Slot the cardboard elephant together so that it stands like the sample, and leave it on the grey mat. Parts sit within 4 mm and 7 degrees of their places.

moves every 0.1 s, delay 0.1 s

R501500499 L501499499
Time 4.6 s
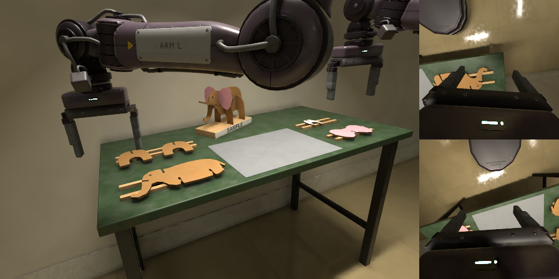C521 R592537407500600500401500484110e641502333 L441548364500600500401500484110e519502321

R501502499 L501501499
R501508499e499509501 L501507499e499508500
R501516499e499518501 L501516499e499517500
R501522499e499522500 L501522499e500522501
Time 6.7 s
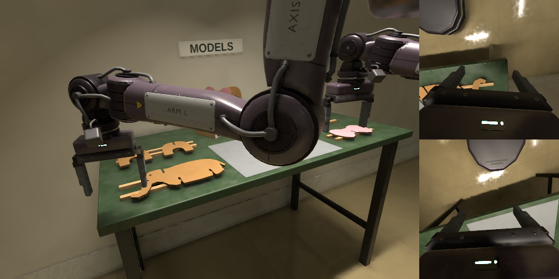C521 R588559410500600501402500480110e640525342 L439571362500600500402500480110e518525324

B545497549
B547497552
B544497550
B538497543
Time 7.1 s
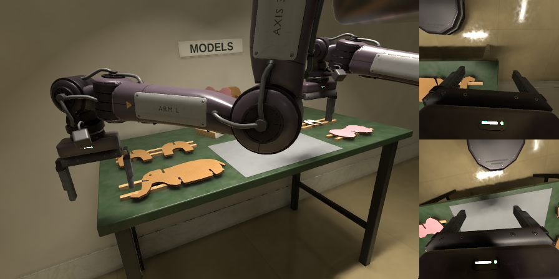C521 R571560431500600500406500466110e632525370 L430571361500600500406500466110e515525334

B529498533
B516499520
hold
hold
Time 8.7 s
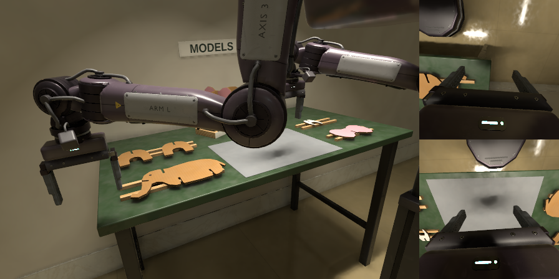C521 R555561438497600506413500451110e630525383 L428570361500600500405500469100e514525338

R467504497516480509500 L518495534500528500500
R468503497517479510460 L519495536500530500500
R471503497517478510460 L518495536501530500500
R474502497517478509461 L518496536501530500500
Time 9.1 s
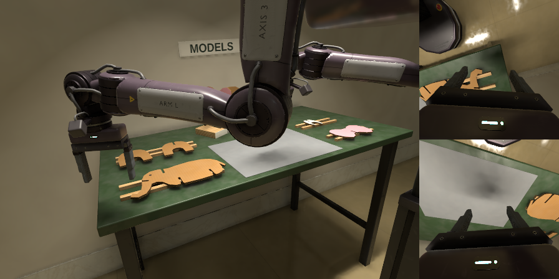C521 R541563436478594526431504428066e640522397 L435569377500600499401500512097e516525339

R478500496517477509500 L518499536500530500500
R481500496517477509500 L518501536500530500500
R483499496517477509500 L518504536501530500500
R486499497517478509500 L518509533501529500500
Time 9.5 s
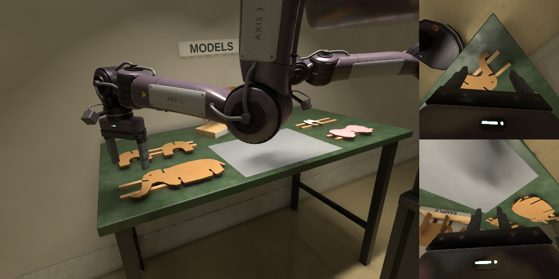C521 R531563435455581537458517411034e647512420 L441569393500600499417500555097e516525343

R487498496517478509500 L516516529501529500500
R489497495517478509500 L512521524501528500500
R490496496517478509500 L509522516500524500500
R491496496518478509500 L506519509500518500500
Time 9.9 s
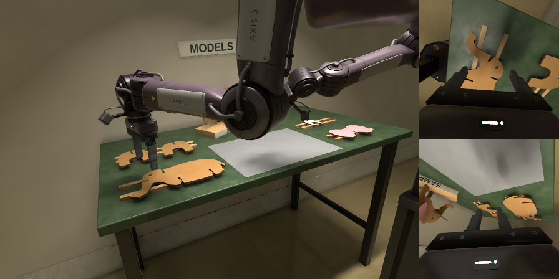C521 R526563433432564536486536408034e649506428 L447577406500600500448500585097e514525345

R492496496517479509500 L502512503501510500500
R495496496515481508500 L501504501501505500500
R496496497511486507500 L501500499
R498498497507491505500
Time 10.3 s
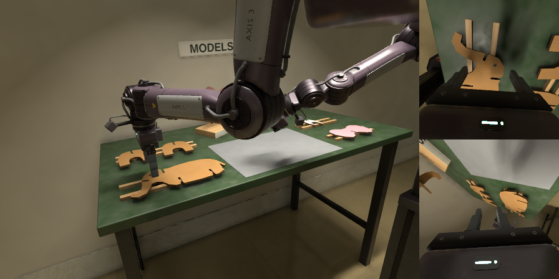C521 R522561432415546526506557418034e651503430 L448582408500600500461500592097e513524346

R499499499504496503500 L500500499
R500499499
R500499498500500500500
hold
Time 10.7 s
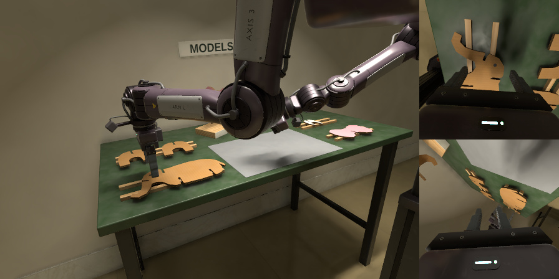C521 R522561431412542523508561421034e651503431 L448582408500600500461500592097e513524346

hold
R501499500
L501498499
R501498500
hold
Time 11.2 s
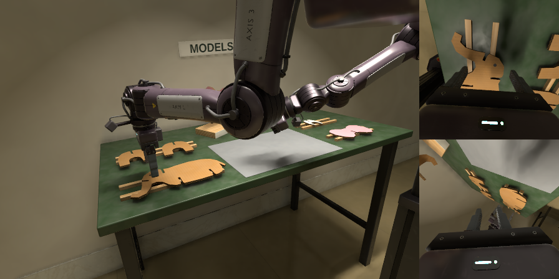C521 R522561431412542523508561421034e652503431 L448581408500600500461500592097e513525345

R501499499 L501499499
hold
R501500499
L501501499
L500504499
L500508499
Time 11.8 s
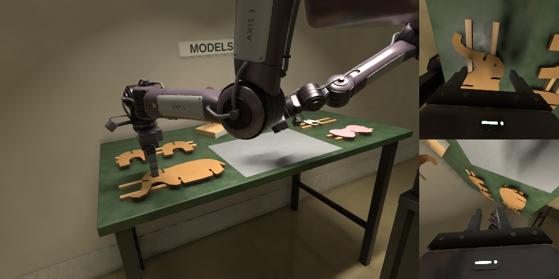C521 R522561431412542523508561421034e652503431 L448582407500600500461500592097e513525345

L500511500
L501513499
L501512500
L501510499
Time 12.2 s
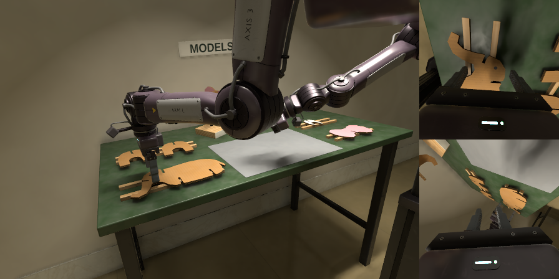C521 R522561431412542523508561421034e652503431 L448587407500600500461500592097e512524345

L500506499
L500503499500500500468
hold
hold
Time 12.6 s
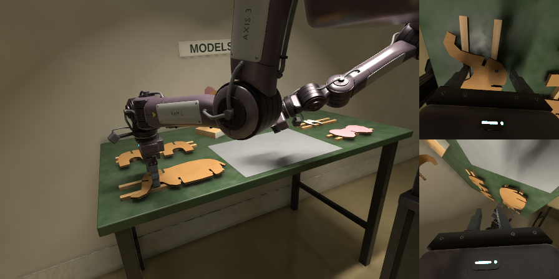C521 R522561431412542523508561421034e652503431 L448590407500600500461500592097e511524345

hold
hold
hold
R500499499501499501500 L501497499
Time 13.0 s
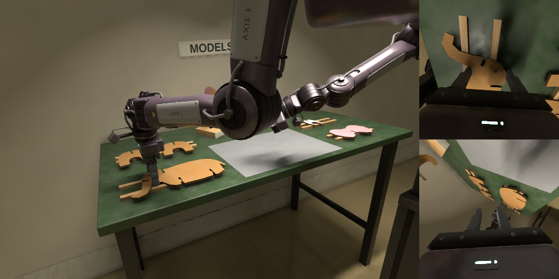C521 R522561431412542523508561421034e652503431 L448590408500600500461500592079e511524345

R500499499503497502500 L501494499
R499498498505493503500 L502487500500502500500
R498498497508490505500 L503478501500506500500
R497498497511488507500 L505470503500512500500
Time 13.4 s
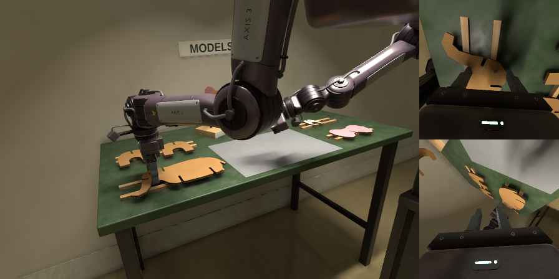C521 R521560431409537518512566425034e652502432 L448586408500600500463500593079e513524345

R497497496512486508500 L509464506500519500500
R497496496513484509500 L515464510500524500500
R498497495513484509500 L521467514499526500500
R498497495513484510500 L526471518499527500500
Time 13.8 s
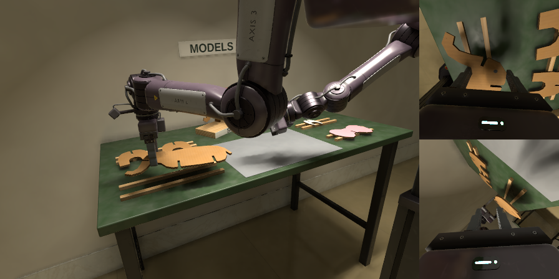C521 R520559429403522503517580442034e649501434 L453571411500600500493500600079e517524350

R499497494514483510500 L530476521500527499500e509498512
R499497494514483510500 L533482522500527499500e509498511
R499497494514482510500 L534486523500527500500
R499498494515481510500 L535490524500526500500
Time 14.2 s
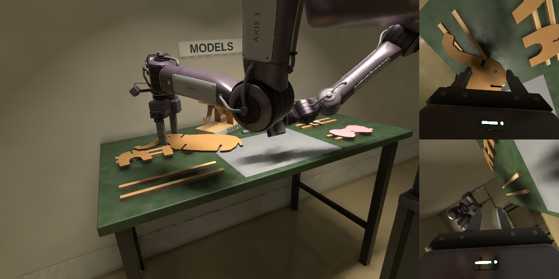C521 R519558427402508481515592464034e644500438 L466562422500600499535501594079e521523354

R499498494515480510500 L535492525500526499500
R500498494515481510500 L535495524500526499500
R500498495514482509500 L533496523501524499500e502497509
R500499495512484507500 L527497518501520499500e499498506
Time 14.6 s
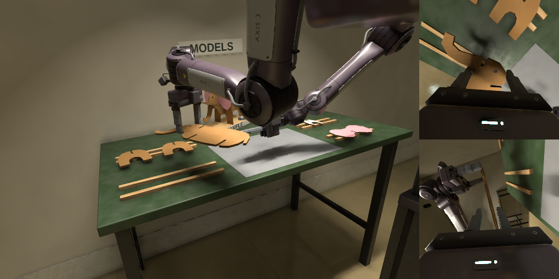C521 R519558425411500454506599489034e633497443 L481559434500600500569501573079e523522359

R500499496508489505500 L518499512500514500500e499498506
R501500497505494502500 L510499506500508500500
L504499502
hold
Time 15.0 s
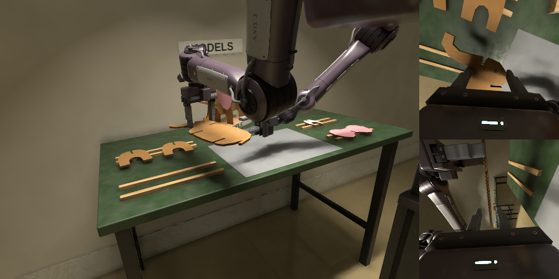C521 R519558424419500441500600500034e629496445 L488558439500600500581500559079e523522361

hold
hold
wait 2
R499499498
hold
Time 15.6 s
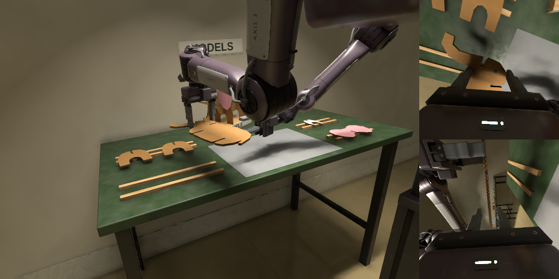C521 R519558424419501442501600500034e629496445 L488558439500600500581500559079e523522361

L500499498
R500500499
hold
R499499499
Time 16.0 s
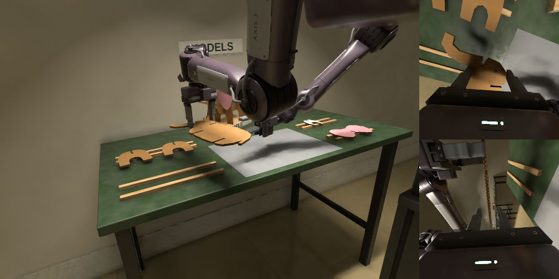C521 R519558424419501442501600500034e628496445 L487558439500600500581500559079e523522360

R496499496500499501500
R490499493
R481499487500498500500
R474499482
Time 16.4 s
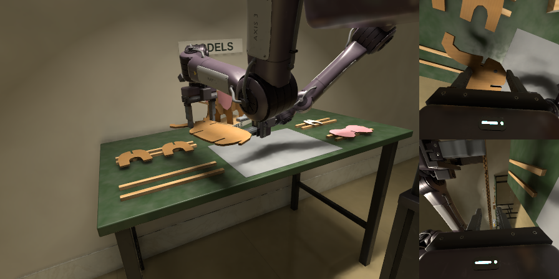C521 R514558421420500440500600500034e624497444 L488558439500600500581500559079e523522360

R470499478
R470499478500500500500
R474499480
R480499484
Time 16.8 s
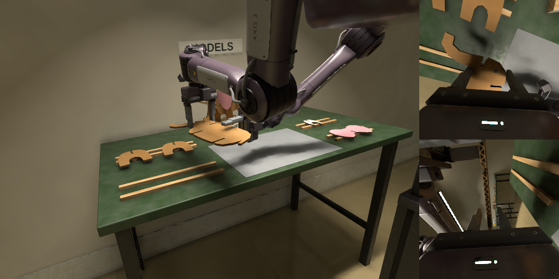C521 R502558412420500439500600500034e615500441 L487558439500600500581500559079e523522360

R487499489
R493499494
hold
R500500499
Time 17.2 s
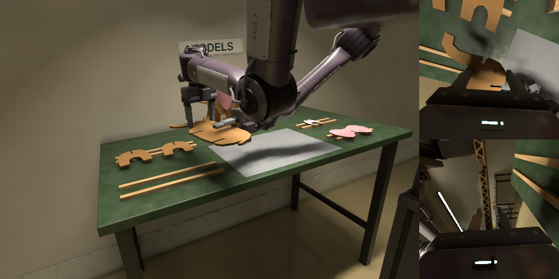C521 R498558409420500440500600500034e612501440 L487558439500600500581500559079e523522360

R501500499500500500466
hold
hold
hold
